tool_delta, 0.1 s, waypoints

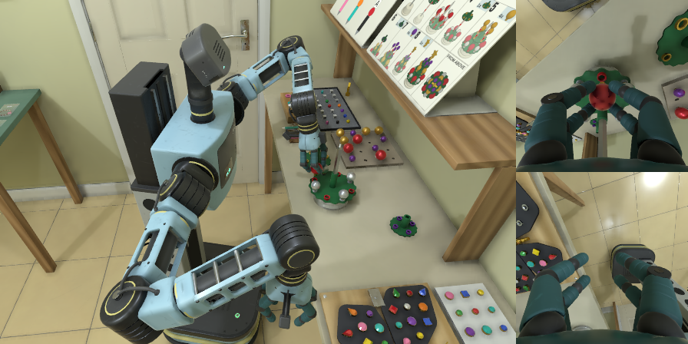R 55 662 338, 0 100 0, -99 0 16, 36, tips 19 -26 131, 19 26 131, -19 26 131, -19 -26 131. L 184 705 842, 24 96 -13, 47 0 88, 16, tips 19 16 130, 19 -16 130, -19 -16 130, -19 18 131. Base. Camera 1601, 0 65 76, 100 0 0

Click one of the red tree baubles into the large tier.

R499500500500500500501t500500500i500500500m500500500r500500500 L505499519500500500485t500490496i500517492m500517493r500482493 B500500500
